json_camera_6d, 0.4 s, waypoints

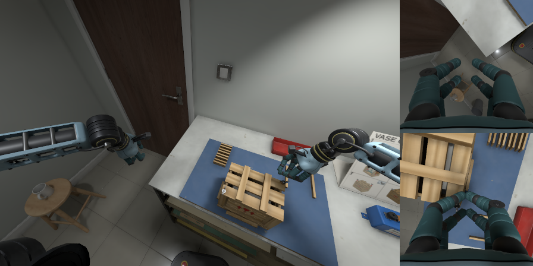R 328 150 549, -34 59 73, 21 -71 68, 0, tips 19 -8 130, 19 5 130, -19 6 130, -19 -7 130. L -252 78 574, -2 37 93, 36 87 -34, 18, tips 18 17 131, 19 -17 131, -19 -18 131, -19 18 131. Base. Camera 712, 0 -69 -72
{"right": {"position": [0.328, 0.150, 0.549], "rotation": [-0.915, -0.388, -0.114, 0.214, -0.705, 0.676], "gripper": 0.000, "thumb": [0.019, -0.008, 0.130], "index": [0.019, 0.005, 0.130], "middle": [-0.019, 0.006, 0.130], "ring": [-0.019, -0.007, 0.130]}, "left": {"position": [-0.252, 0.078, 0.574], "rotation": [0.931, -0.333, 0.149, 0.365, 0.868, -0.337], "gripper": 0.018, "thumb": [0.018, 0.017, 0.131], "index": [0.019, -0.017, 0.131], "middle": [-0.019, -0.018, 0.131], "ring": [-0.019, 0.018, 0.131]}, "base": [0.000, 0.000, 0.000]}

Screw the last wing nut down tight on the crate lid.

{"right": {"position": [0.310, 0.169, 0.540], "rotation": [-0.938, -0.340, -0.059, 0.214, -0.708, 0.673], "gripper": 0.017, "thumb": [0.019, -0.016, 0.131], "index": [0.019, 0.016, 0.131], "middle": [-0.019, 0.017, 0.131], "ring": [-0.019, -0.017, 0.131]}, "left": {"position": [-0.252, 0.078, 0.574], "rotation": [0.931, -0.334, 0.148, 0.365, 0.868, -0.338], "gripper": 0.018, "thumb": [0.018, 0.017, 0.131], "index": [0.019, -0.017, 0.131], "middle": [-0.019, -0.018, 0.131], "ring": [-0.019, 0.018, 0.131]}, "base": [0.000, 0.000, 0.000]}
